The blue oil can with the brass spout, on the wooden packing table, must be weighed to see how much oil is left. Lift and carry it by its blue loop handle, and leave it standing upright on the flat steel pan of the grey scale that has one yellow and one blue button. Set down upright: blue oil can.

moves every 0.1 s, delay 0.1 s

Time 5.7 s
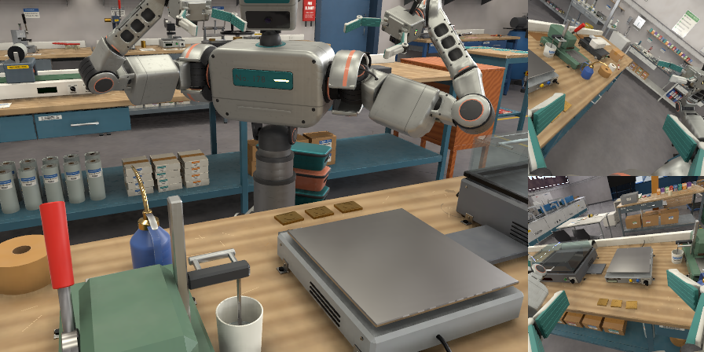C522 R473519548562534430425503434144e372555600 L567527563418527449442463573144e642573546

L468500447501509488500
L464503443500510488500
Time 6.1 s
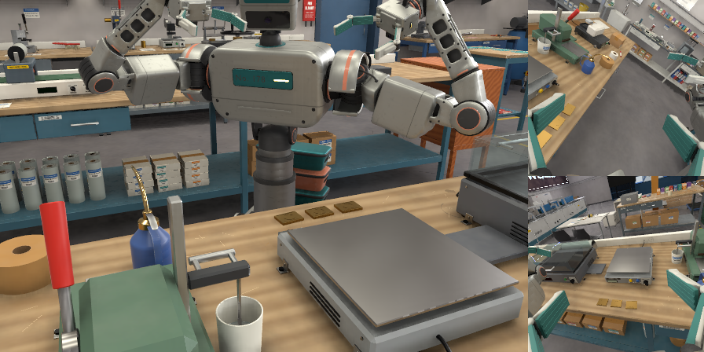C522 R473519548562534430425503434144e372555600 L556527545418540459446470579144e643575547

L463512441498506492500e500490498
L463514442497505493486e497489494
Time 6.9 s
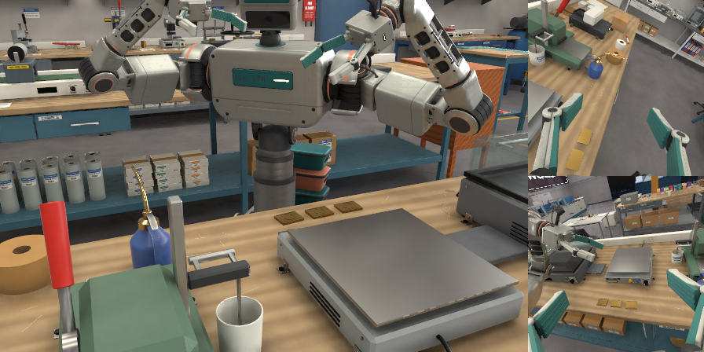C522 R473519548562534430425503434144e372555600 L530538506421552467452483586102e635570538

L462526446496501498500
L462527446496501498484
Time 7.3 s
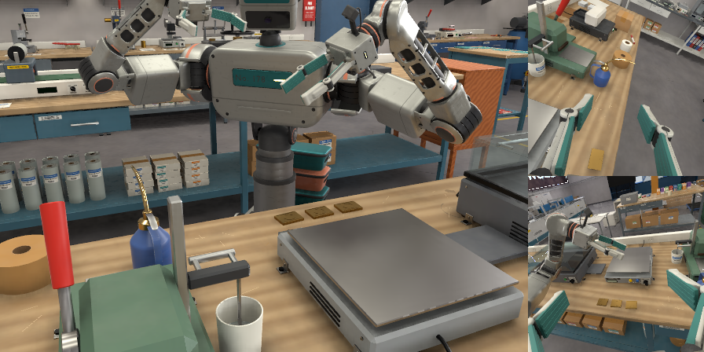C522 R473519548562534430425503434144e372555600 L517548487422553466454488588073e624574529

L461530449496500497500e463514481
L461532450496500498485
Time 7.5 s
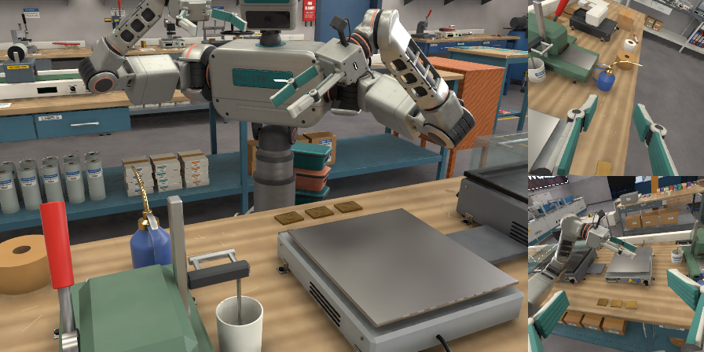C522 R473519548562534430425503434144e372555600 L510553478423554466454490588059e618575526

L461534451496500498500
L462535451496501498484
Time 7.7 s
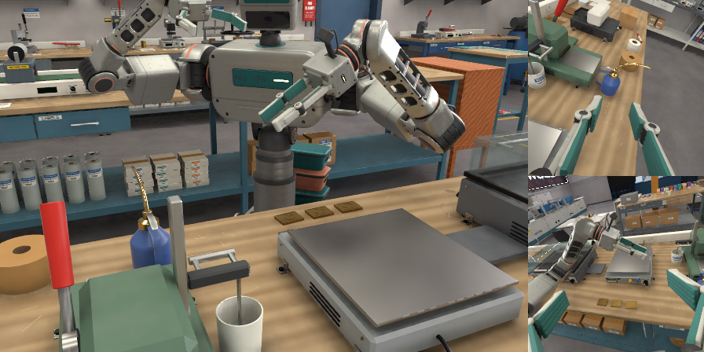C522 R473519548562534430425503434144e372555600 L504558470424555466455492589045e611578522

L462536453496501498500
L462538455497501498484
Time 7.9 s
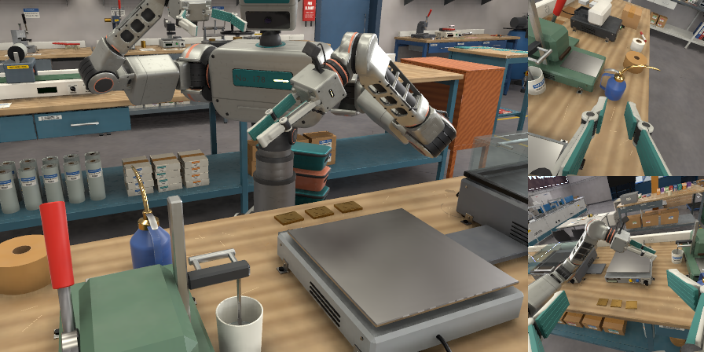C522 R473519548562534430425503434144e372555600 L497564461424555465456495589029e605580520

L461540457497500498500
L462542459497500498500
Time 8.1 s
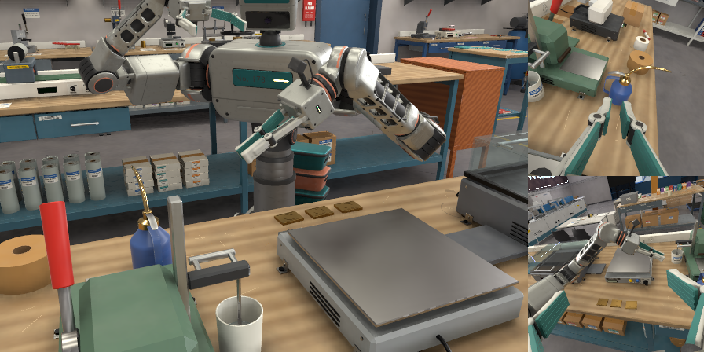C522 R473519548562534430425503434144e372555600 L489573452425556466457497590015e595582517

L464541465497500499500
L469539471
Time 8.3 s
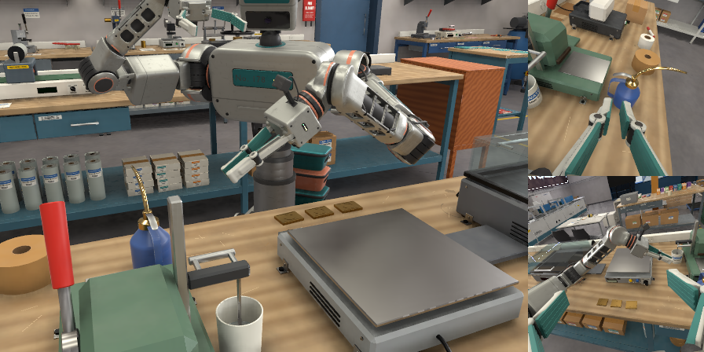C522 R473519548562534430425503434144e372555600 L484579447425556465457498590015e591583517

L476532480498500500500
L483523487
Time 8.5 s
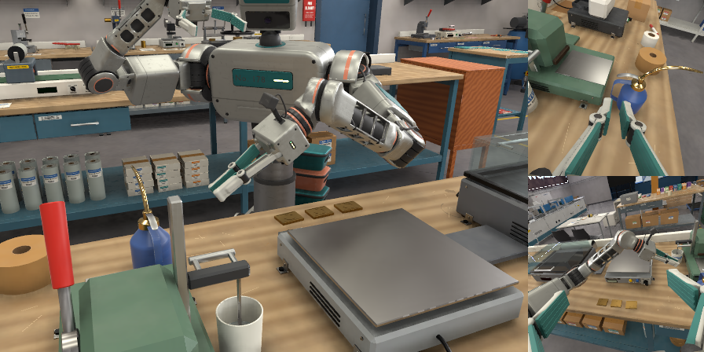C522 R473519548562534430425503434144e372555600 L478585442425556465457499590015e585585516

L490513493
hold
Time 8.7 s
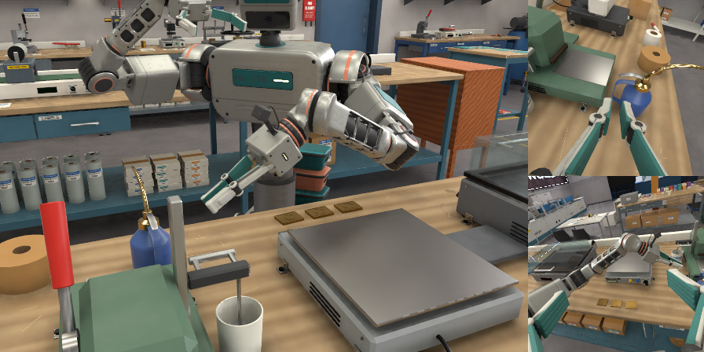C522 R473519548562534430425503434144e372555600 L476589440425556465457500591015e582587516

hold
hold
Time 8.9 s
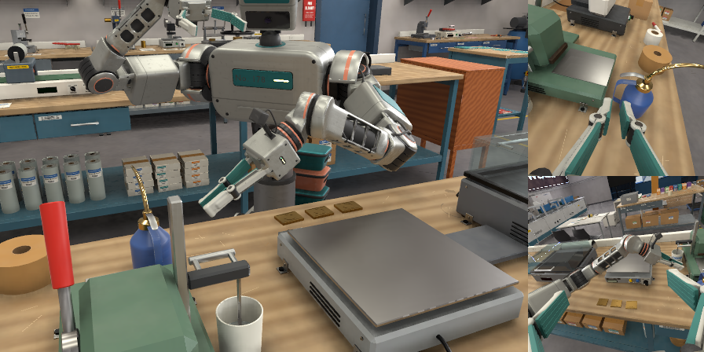C522 R473519548562534430425503434144e372555600 L475590440425556464457500590015e580587516

L499500500
L493506497500499500500
L484514493
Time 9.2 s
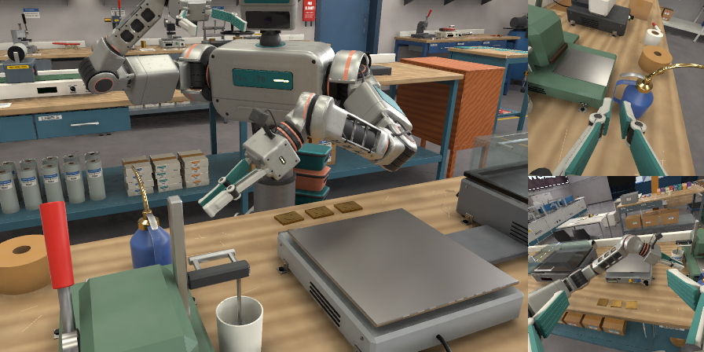C522 R473519548563534430425503434144e372555600 L475590440425556464457500590015e580587516

L473523488500498500500e470508501
L466529484500498500500
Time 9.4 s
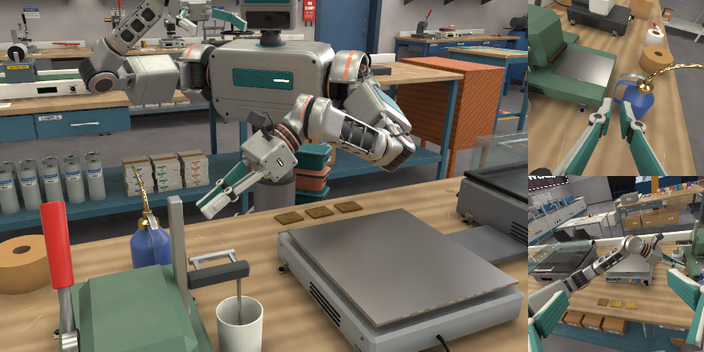C522 R473519548562534430425503434144e372555600 L472593438425556464456500590015e576588516

L463531483500498500500
L464530482
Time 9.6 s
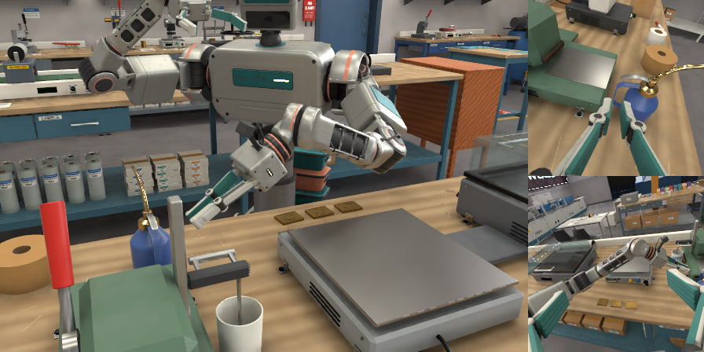C522 R473519548562534430425503434144e372555600 L467597436426556464456500590015e572589516

L468525483
L472521485
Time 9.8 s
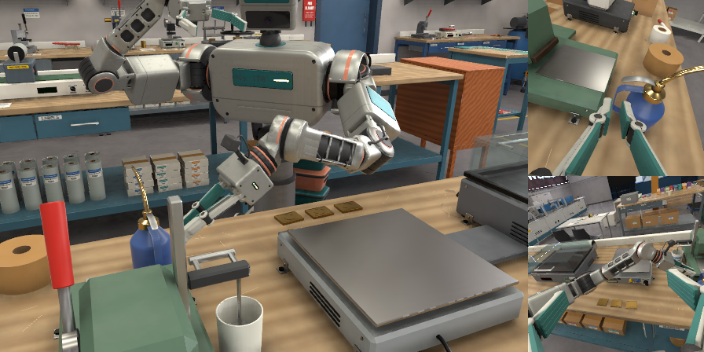C522 R473519548562534430425503434144e372555600 L461602433426556463455500589015e565589517

L478517488
L482514491
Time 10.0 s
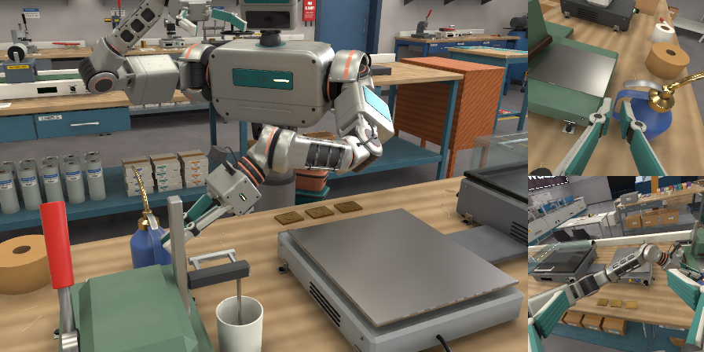C522 R473519548562534430425503434144e372555600 L456606431426556463455500589015e558588517

L488509493
L492506496
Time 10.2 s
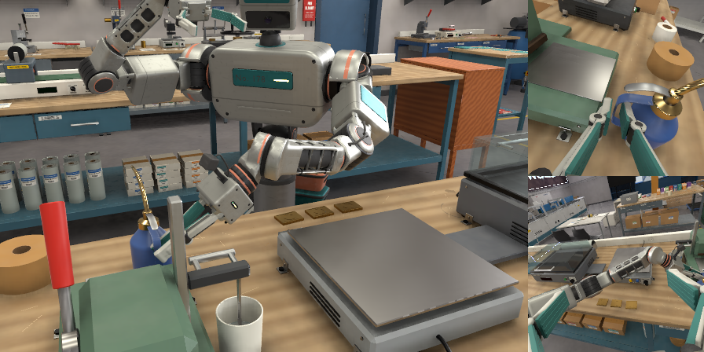C522 R473519548562534430425503434144e372555600 L452609429426556463455500589015e551587518

L496503497
L498501499500499500500
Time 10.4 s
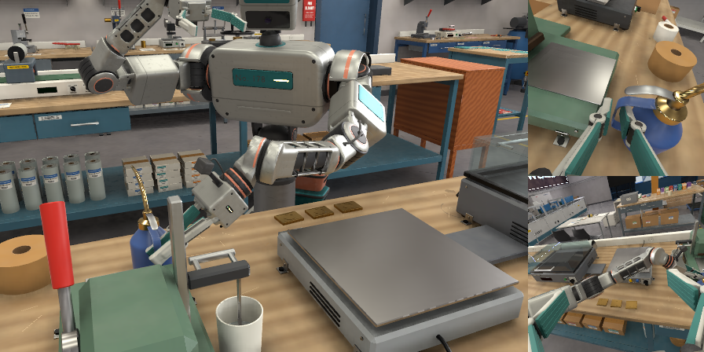C522 R473519548562534430425503434144e372555600 L451610428426556463455500589015e550586518

hold
L500500500500499500485
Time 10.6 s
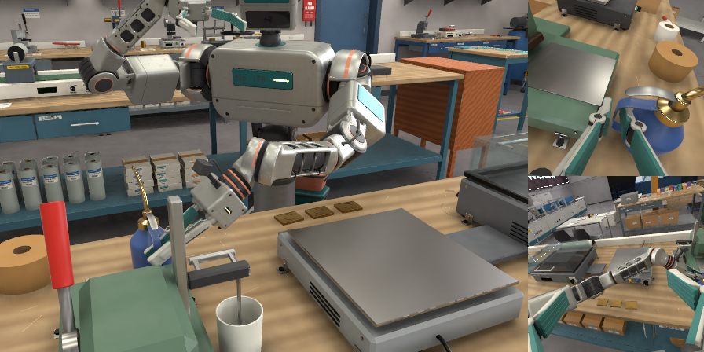C522 R473519548562534430425503434144e372555600 L450610428426556463455500589015e550586518

hold
hold
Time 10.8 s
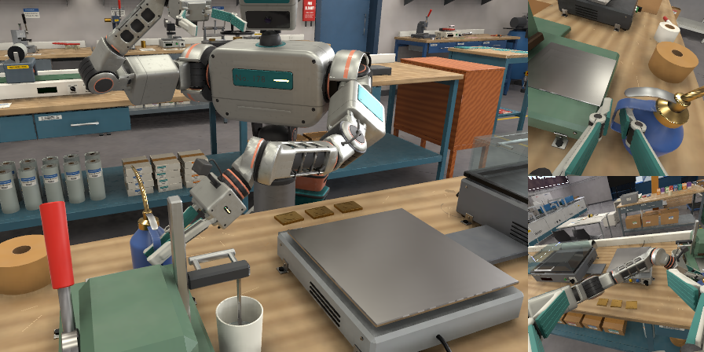C522 R473519548563534430425503434144e372555600 L450610428426556462454500589008e550586518

hold
hold
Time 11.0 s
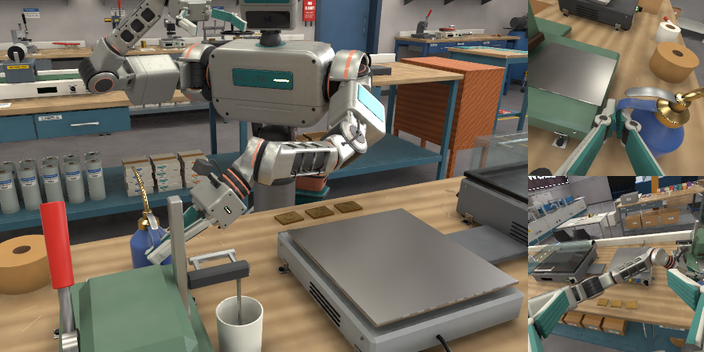C522 R473519548563534430425503434144e372555600 L450610428426556462454500589003e550586518

hold
L500491500
L502481500
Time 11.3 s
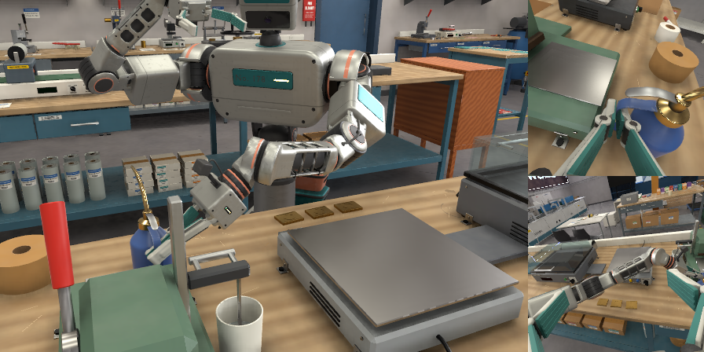C522 R473519548563534430425503434144e372555600 L450610428426556462454500589003e550586518

L506466499
L513454499500498501500
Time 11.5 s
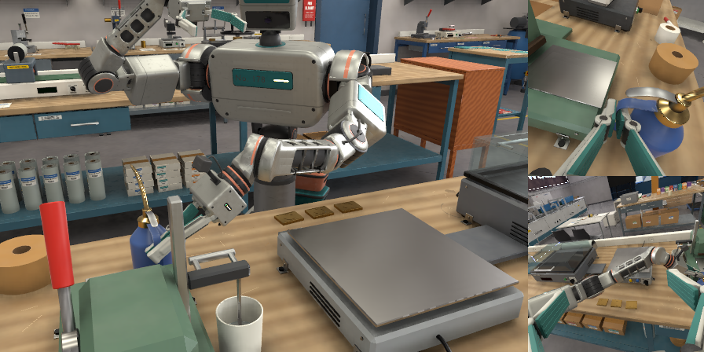C522 R473519547563534430425503434144e372555600 L451607428427556462454501589003e550586518

L525449499501495501500
L536449498501493501500
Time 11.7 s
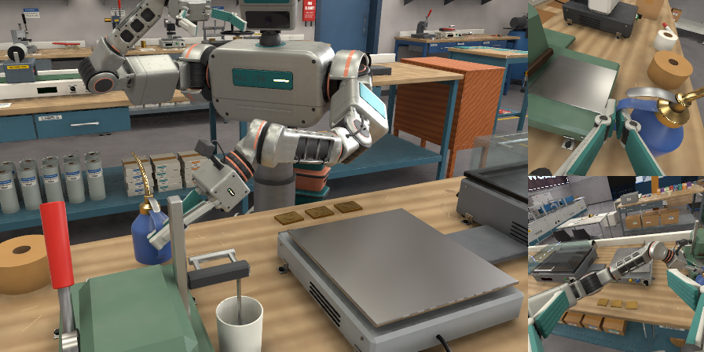C522 R473519548563534430425503434144e372555600 L453599427427556460453501588003e552583517

L548456497501491500500e540493493
L556463496501490500500
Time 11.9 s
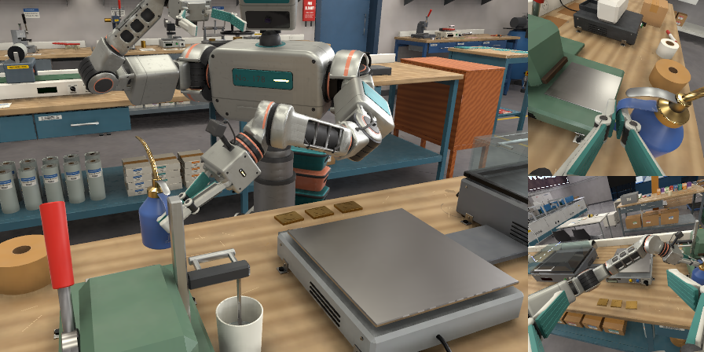C522 R473519548563534430425503434144e372555600 L459591427429556457449501586003e558580515

L562472495501489501500
L565479494501489501500
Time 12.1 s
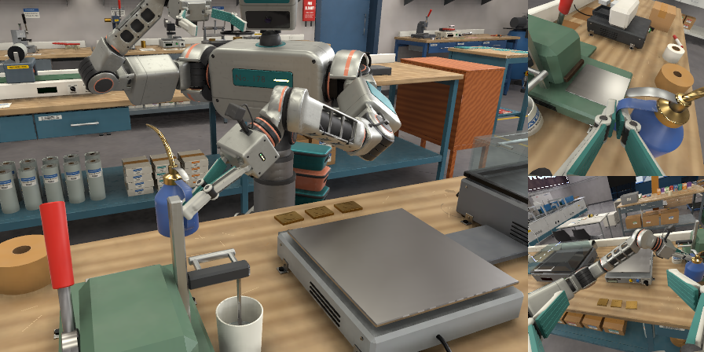C522 R473519548563534430425503434144e372555600 L469585426432556453443501582003e565580514

L567486495501489501500
L568490495501489500500
